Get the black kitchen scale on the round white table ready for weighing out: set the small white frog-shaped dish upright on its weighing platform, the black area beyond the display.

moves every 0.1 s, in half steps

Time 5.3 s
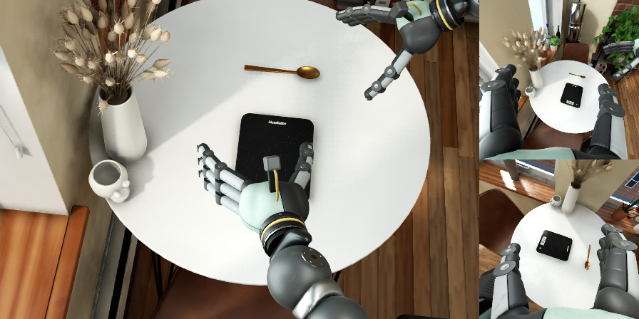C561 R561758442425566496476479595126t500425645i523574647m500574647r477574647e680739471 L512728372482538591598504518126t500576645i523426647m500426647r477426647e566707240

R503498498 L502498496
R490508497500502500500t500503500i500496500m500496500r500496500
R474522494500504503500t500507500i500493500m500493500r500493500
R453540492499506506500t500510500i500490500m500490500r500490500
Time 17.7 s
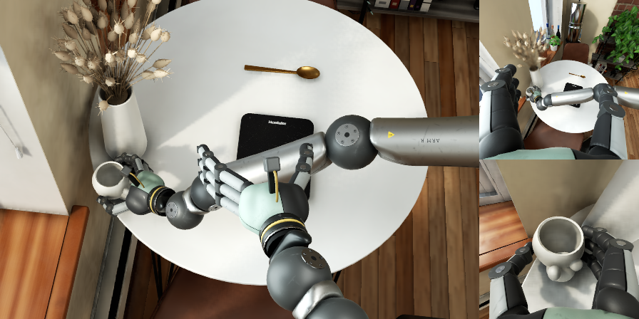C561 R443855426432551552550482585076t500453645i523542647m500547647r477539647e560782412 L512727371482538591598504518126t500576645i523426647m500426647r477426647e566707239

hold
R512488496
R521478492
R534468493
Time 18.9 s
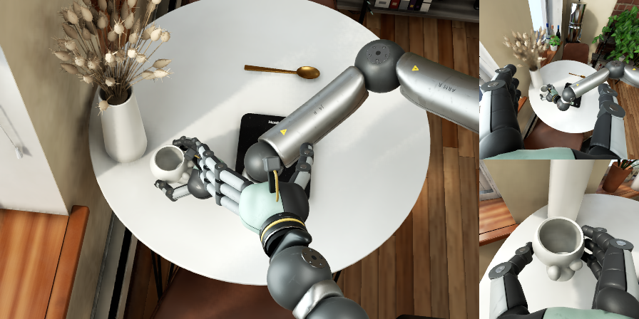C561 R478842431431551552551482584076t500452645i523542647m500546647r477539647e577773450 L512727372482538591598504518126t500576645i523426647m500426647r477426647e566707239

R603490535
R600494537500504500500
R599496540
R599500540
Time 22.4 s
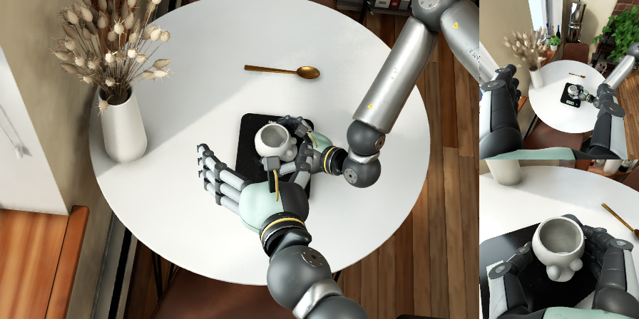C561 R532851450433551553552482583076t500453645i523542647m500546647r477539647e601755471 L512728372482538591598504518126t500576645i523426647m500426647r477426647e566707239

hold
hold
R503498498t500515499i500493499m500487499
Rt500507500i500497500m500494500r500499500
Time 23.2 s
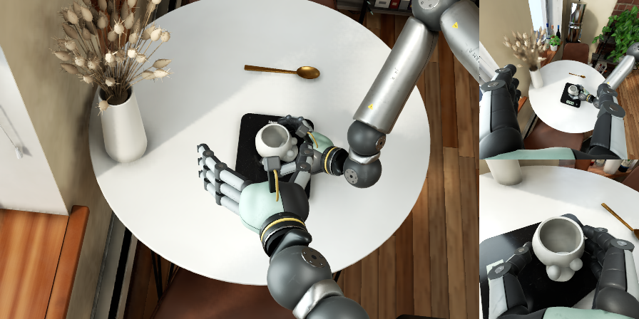C561 R532851450433551554552482583079t500451645i523544647m500548647r477540647e601755471 L512727372482538591598504518126t500576645i523426647m500426647r477426647e566707239

R507492495t500498500i500502500m500502500r500502500
R511486492t500494500i500507500m500506500r500507500
R516480488t500491500i500510500m500508500r500513500
R520472483501500502500t500489500i500512500m500510500r500516500
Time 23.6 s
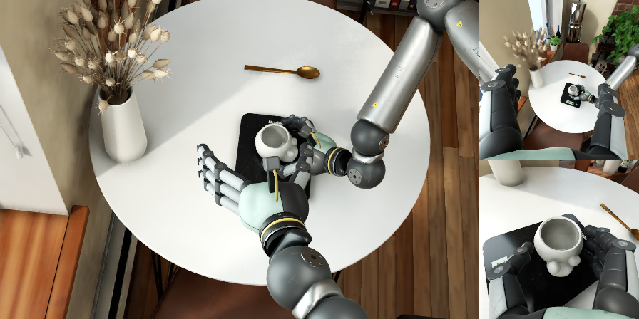C561 R534848448433551553552482583089t500447645i523549647m500553647r477546647e605758473 L512728372482538591598504518126t500576645i523426647m500426647r477426647e566707239

R525464480503500505500t500491500i500512500m500511500r500516500
R528458478505500507500t500490500i500512499m500511500r500514499
R532452475507500510500t500490501i500512500m500512500r500512500
R532448475510500510500t500486500i500509500m500511500r500509500
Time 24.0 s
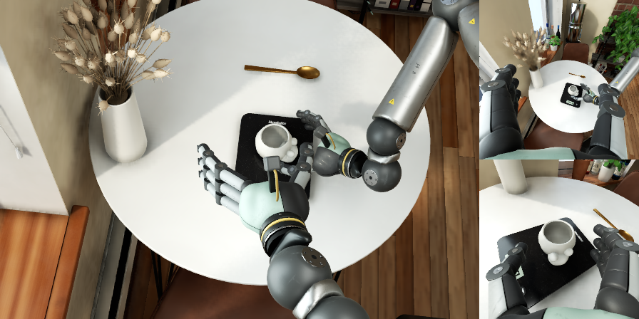C561 R540840444431547555553482583113t500435645i523564647m500566647r477564647e613761476 L512727372482538591598504518126t500576645i523426647m500426647r477426647e566707239

R527450476511500512500t500490500i500509500r500509500e507512503
R525456480512500514500t500495500i500507500r500506500
R520466483509500513500t500497500r500505500
R514472485508500511500
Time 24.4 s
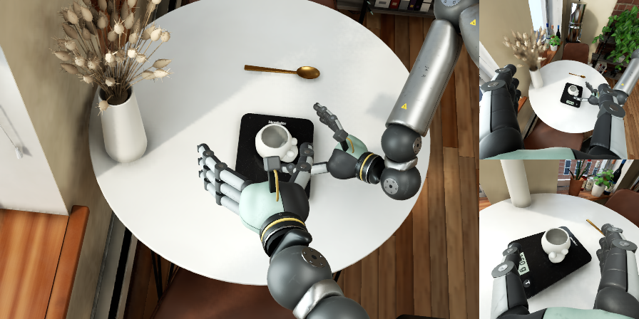C561 R545830440427536558555481581126t500426645i523574647m500574647r477573647e613763476 L512727372482538591598504518126t500576645i523426647m500426647r477426647e566707239

R509484491
R505492497
hold
hold
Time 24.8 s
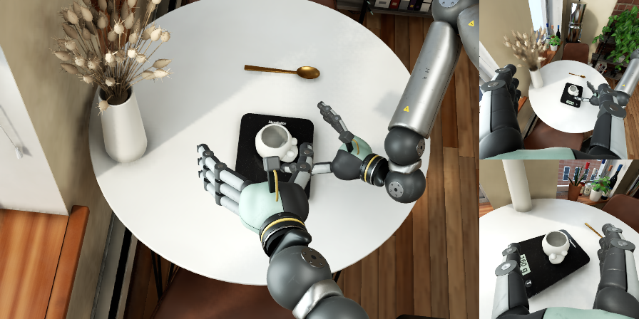C561 R546828439426533559555480581126t500425645i523575647m500574647r477574647e613763476 L512728372482538591598504518126t500576645i523426647m500426647r477426647e566707240

hold
hold
hold
hold
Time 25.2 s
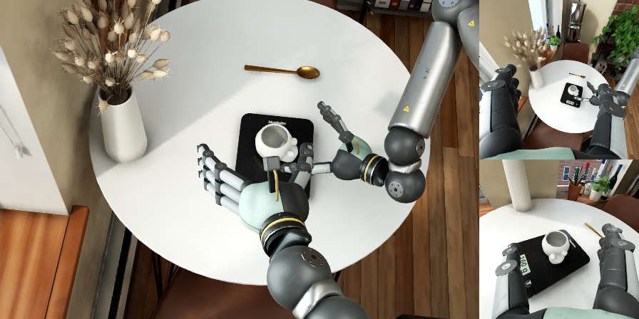C561 R546828439426533559555480581126t500425645i523575647m500574647r477574647e613763476 L512728372482538591598504518126t500576645i523426647m500426647r477426647e566707239

hold
hold
hold
hold
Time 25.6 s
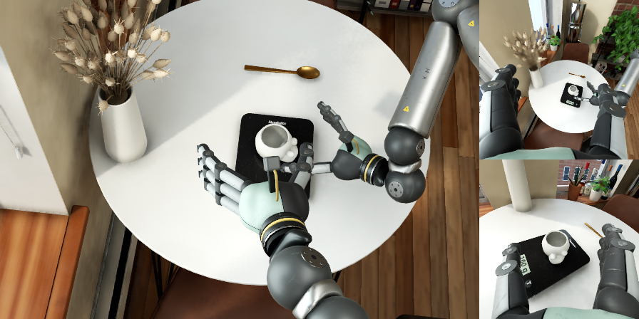C561 R546828439426533559555480581126t500425645i523575647m500574647r477574647e613763476 L512727372482538591598504518126t500576645i523426647m500426647r477426647e566707239

done
